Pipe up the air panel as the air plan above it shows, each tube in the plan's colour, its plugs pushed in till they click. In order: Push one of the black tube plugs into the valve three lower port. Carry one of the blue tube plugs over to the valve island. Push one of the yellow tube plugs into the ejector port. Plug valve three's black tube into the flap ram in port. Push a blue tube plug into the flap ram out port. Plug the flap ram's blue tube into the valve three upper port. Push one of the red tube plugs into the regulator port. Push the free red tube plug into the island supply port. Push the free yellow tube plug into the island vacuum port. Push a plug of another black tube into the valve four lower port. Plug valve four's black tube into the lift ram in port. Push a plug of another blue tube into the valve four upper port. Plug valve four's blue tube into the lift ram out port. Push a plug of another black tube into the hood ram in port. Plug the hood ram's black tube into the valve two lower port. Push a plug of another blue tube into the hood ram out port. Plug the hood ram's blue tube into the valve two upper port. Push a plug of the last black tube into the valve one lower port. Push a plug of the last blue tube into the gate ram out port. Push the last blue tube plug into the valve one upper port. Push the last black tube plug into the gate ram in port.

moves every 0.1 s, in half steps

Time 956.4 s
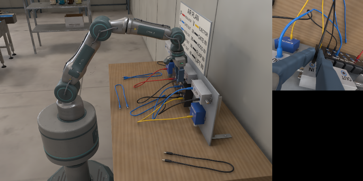C530 R555660555513599501487500599009e453584554

R496498498
R496496498
hold
hold
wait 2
R501496499
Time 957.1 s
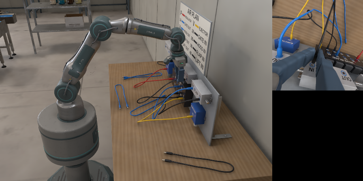C530 R555659555512599501487500599009e453584554

R504494499
R506494500
R508496500
R508496500
R508496500
